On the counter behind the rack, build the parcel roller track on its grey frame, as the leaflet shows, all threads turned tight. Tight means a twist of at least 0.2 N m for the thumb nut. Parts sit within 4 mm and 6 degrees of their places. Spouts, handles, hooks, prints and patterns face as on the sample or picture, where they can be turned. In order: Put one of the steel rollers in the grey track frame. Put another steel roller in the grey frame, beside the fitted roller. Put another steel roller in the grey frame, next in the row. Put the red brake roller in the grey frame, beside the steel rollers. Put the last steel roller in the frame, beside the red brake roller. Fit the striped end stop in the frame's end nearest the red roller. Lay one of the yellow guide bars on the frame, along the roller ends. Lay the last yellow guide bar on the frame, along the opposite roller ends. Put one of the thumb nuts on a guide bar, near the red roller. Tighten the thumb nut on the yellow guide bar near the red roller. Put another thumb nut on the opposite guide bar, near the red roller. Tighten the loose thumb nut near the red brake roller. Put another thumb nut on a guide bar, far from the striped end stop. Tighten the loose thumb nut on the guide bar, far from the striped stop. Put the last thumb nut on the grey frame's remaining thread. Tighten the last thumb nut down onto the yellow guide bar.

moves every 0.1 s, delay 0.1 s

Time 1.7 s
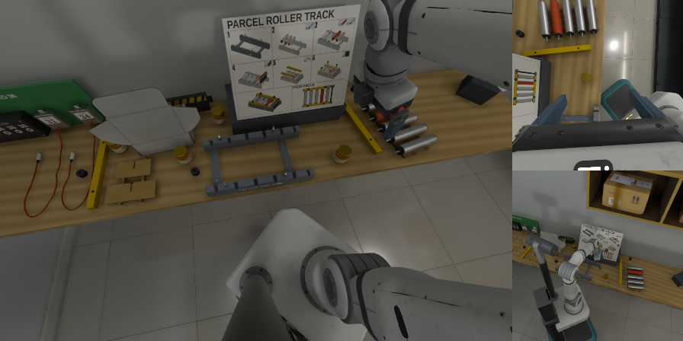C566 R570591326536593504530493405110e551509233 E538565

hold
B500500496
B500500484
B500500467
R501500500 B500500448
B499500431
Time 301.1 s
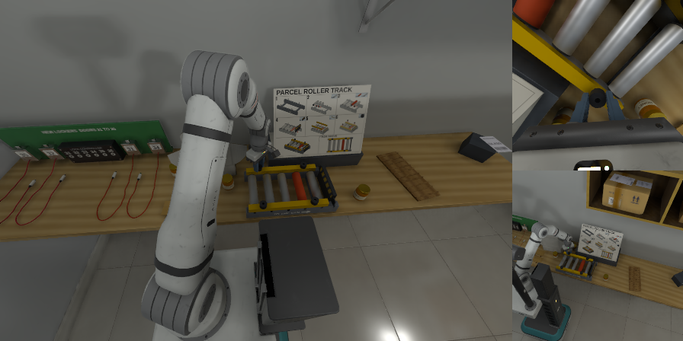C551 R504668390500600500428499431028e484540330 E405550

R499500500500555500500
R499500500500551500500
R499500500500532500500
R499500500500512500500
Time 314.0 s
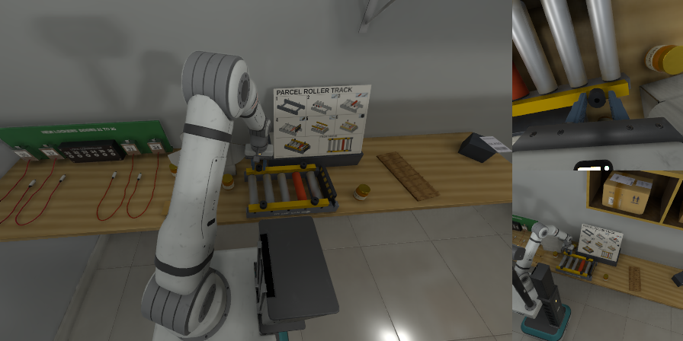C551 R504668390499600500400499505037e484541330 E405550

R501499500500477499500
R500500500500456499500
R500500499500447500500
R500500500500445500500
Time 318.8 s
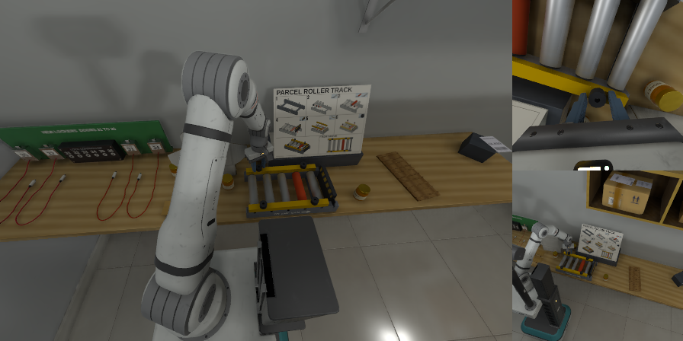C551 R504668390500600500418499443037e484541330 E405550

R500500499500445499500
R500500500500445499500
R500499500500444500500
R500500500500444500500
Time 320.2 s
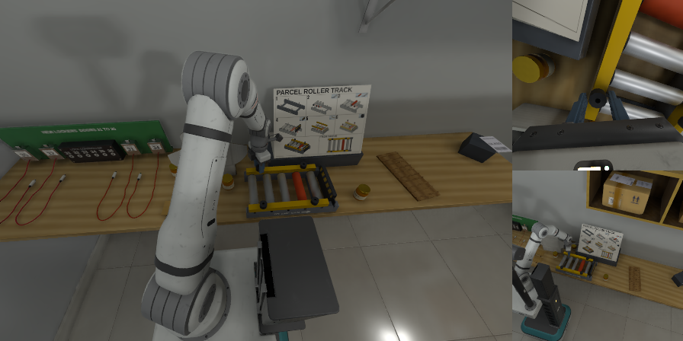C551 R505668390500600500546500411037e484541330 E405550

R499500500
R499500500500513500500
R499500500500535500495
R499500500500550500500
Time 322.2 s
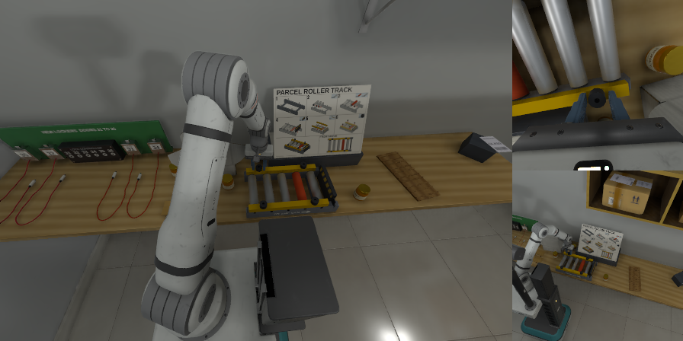C551 R504668390500600499400500505038e484541330 E405550

R500499500500481500500
R500500500500464500500
R500500500500456500500
R500500500500454500500
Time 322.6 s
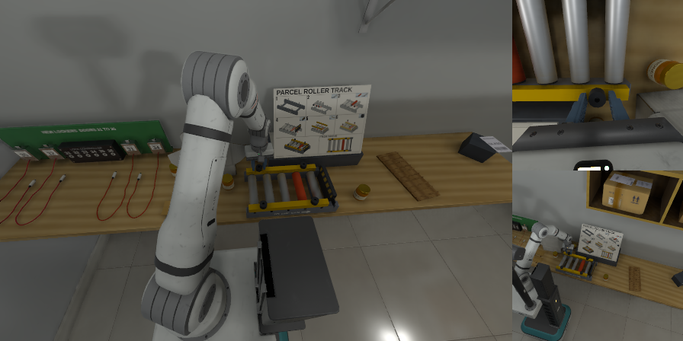C551 R504668390500600499401500485037e484541330 E405550

R500500500500454500500
R500500500500457500500
R500500500500473500500
hold
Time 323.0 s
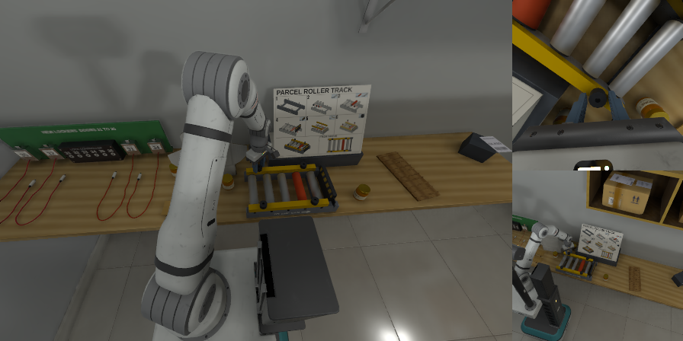C551 R504668390500600499433499426037e484541330 E405550

hold
hold
R500499500500500500487
hold
hold
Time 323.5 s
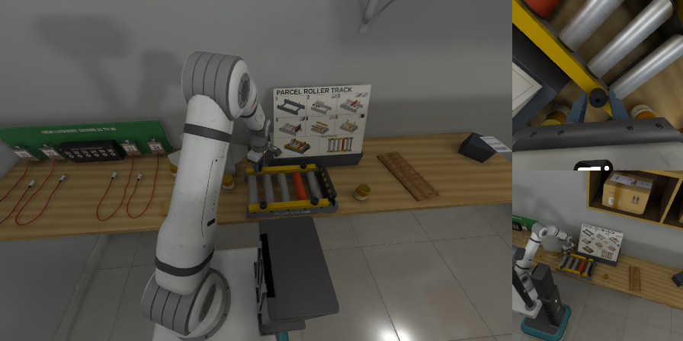C551 R505668390500600499446499416037e484541330 E405550

hold
R500500500
hold
R500500500501508500495
R500500500501522500500
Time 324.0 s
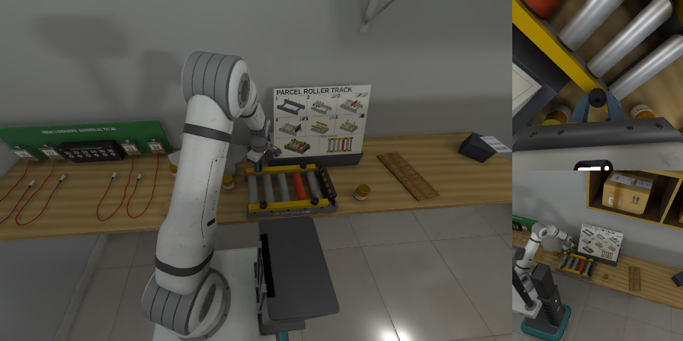C551 R504668390500600499445499417028e484541330 E405550

R500500500500524500500
R500500500500513500500
hold
hold
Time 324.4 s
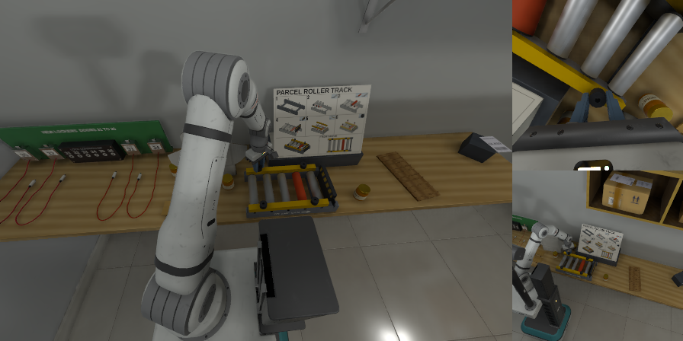C551 R504668390500600500427499431028e484541330 E405550

R500500500500517500500
R500500500500529500500
R500500500500522500500
hold
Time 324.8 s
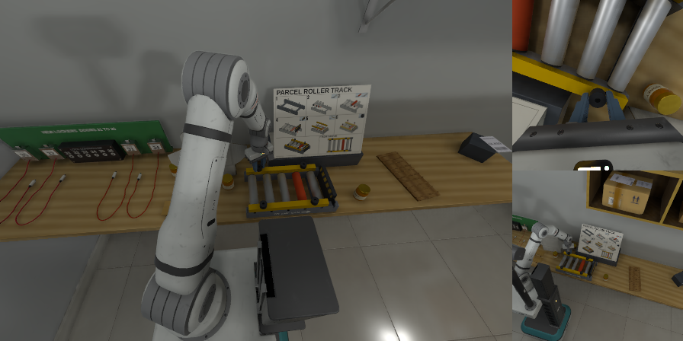C551 R505668390500600500415500448029e484541330 E405550

hold
hold
R500500500500501500515
hold
hold
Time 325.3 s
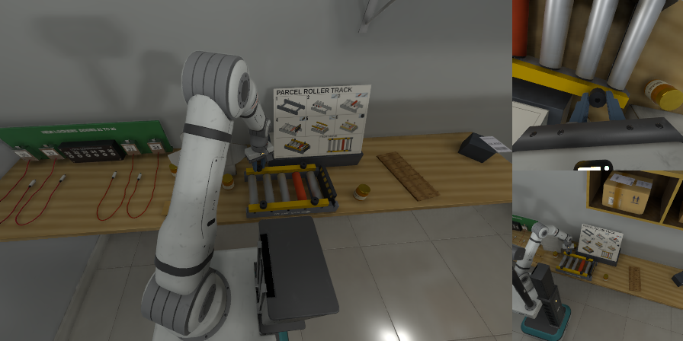C551 R505668390500600500411500454030e484541330 E405550

hold
hold
hold
R500496500
R500489500
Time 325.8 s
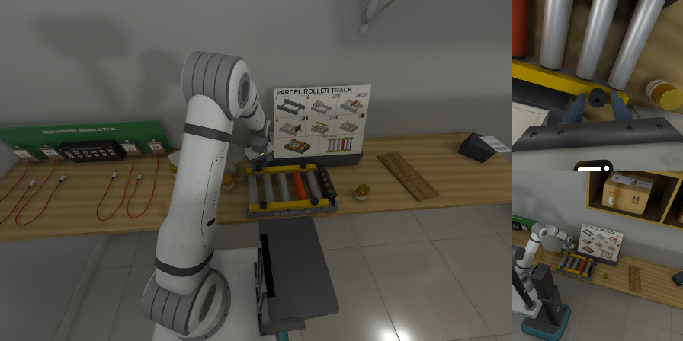C551 R505668390500600500411500454044e484541330 E405550

R500477499499501499500
R500465498496501498500
R501461496489503495500
R503464495480506491500
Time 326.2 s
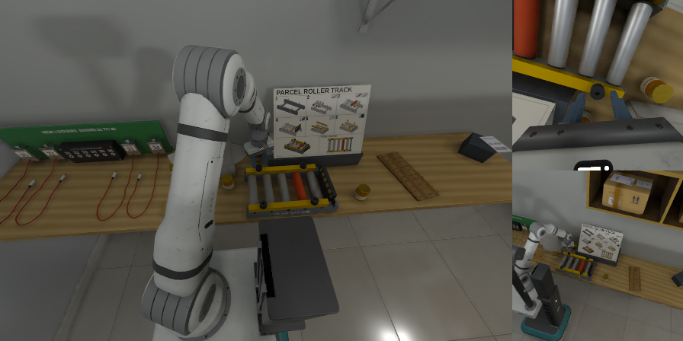C551 R505659390501600497411500455044e482537326 E405550

R503468494474508489500
R502471494473508489500
R501475494477508490500
R500480496483507493500
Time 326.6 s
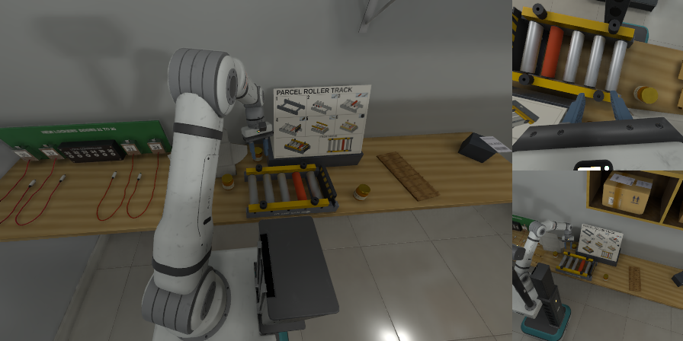C551 R506644387513592463406499465044e479541331 E405550

R499486497488505496500
R500492498493503498500
R500496499497501499500
hold
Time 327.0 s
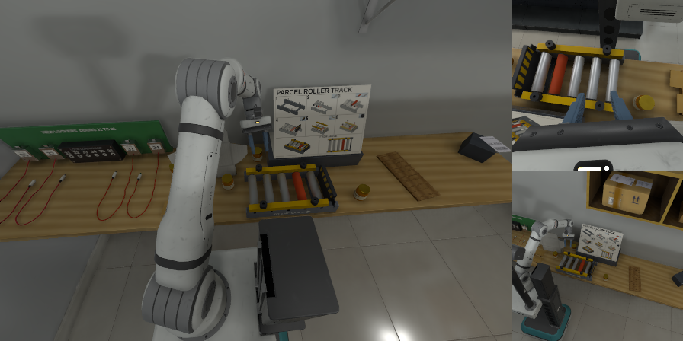C551 R506637386515583446404500472044e478546336 E405550

hold
hold
hold
hold
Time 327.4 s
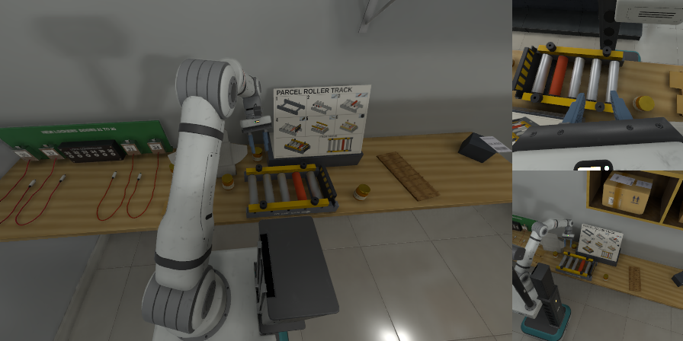C551 R506637386516582445404500472044e478546337 E405550

hold
hold
hold
hold
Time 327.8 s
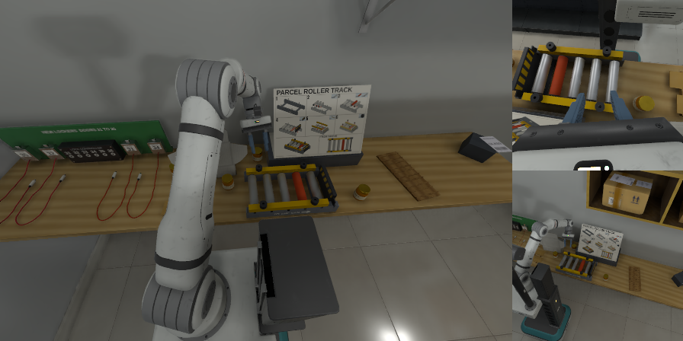C551 R506637386516582445404500472044e478546337 E405550

done
